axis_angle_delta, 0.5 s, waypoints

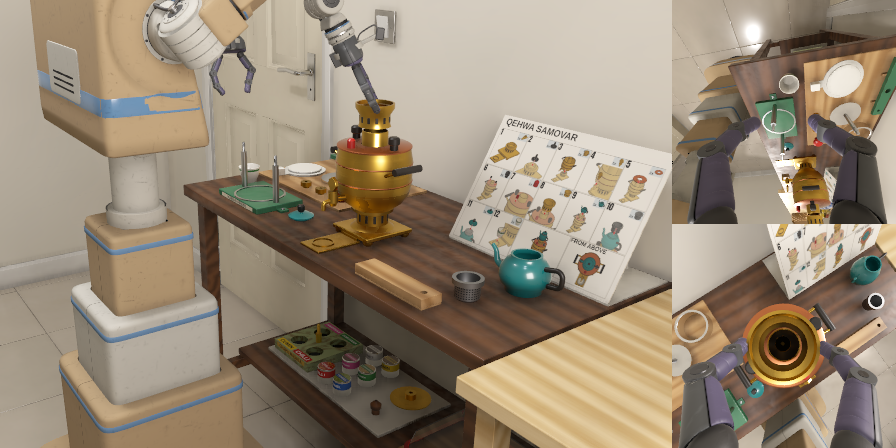R 465 -225 1082, 38 -27 -88, -59 -81 0, 78, tips 0 -48 146, 0 46 147. L 428 340 1030, -2 -25 -97, 99 -12 1, 56, tips 0 37 146, 0 -36 147. Base. Camera -539 -1492 1392, 55 76 -34, 82 -58 1

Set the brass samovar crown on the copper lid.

right position: 0.0 -0.2 0.0; gripper: 6.3; thumb: 0.0 2.8 -0.4; index: 0.0 -3.8 -0.8
left rotation: 0.95 -0.01 -0.31 0.1; gripper: 5.6; thumb: 0.0 0.0 0.0; index: 0.0 0.0 0.0
base: 0.0 0.0 0.0
